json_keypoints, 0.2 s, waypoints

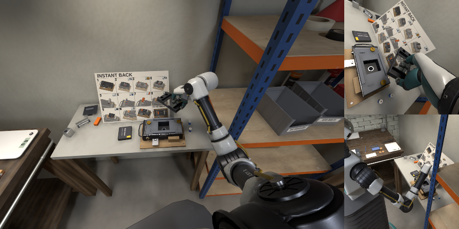R 546 -310 1037, 8 3 -100, 93 35 9, 21, tips 15 28 124, 24 64 125, 6 64 125, -10 43 56, -22 42 51. Base. Head -26 46. Camera 66 -40 1537, 63 -30 -72, -44 -90 0
{"arm": {"points": [535.7, -313.8, 1156.9, 526.4, -317.5, 1035.6, 564.6, -303.3, 1039.1], "thumb": [14.9, 27.9, 123.9], "index": [23.8, 63.8, 125.2], "middle": [5.8, 63.9, 125.0], "ring": [-10.0, 42.6, 55.9], "little": [-21.9, 41.9, 50.8]}, "base": [0.0, 0.0, 0.000], "head": [-0.450, 0.798]}

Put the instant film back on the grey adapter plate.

{"arm": {"points": [531.6, -307.4, 1152.2, 529.3, -308.8, 1031.6, 551.8, -296.0, 1033.8], "thumb": [17.9, 54.7, 114.1], "index": [21.7, 49.9, 120.3], "middle": [5.6, 50.6, 119.3], "ring": [-10.5, 42.2, 56.5], "little": [-21.5, 41.9, 50.7]}, "base": [0.0, 0.1, 0.000]}
